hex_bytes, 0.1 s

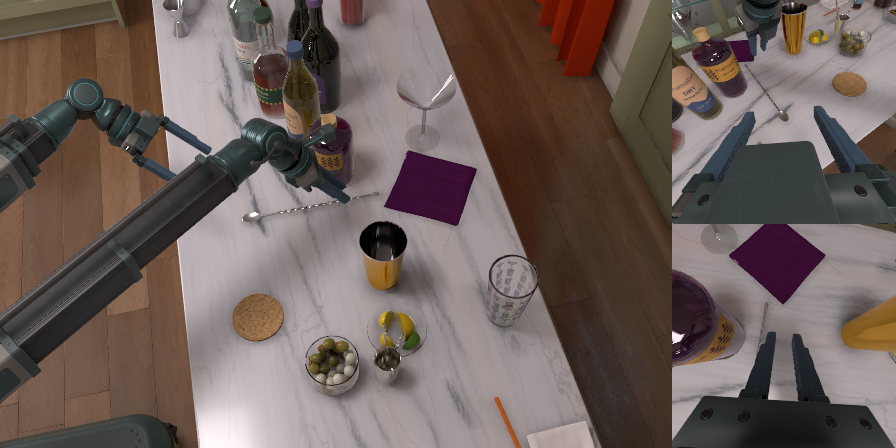R -49 1250 882, 53 84 10, 26 -5 -96, 22. L -329 1184 904, 79 56 -26, -31 0 -95, 80. Camera 1343, -4 84 54, 100 5 0

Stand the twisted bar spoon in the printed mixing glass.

78A78381A80972E835BB1800800800800800800000
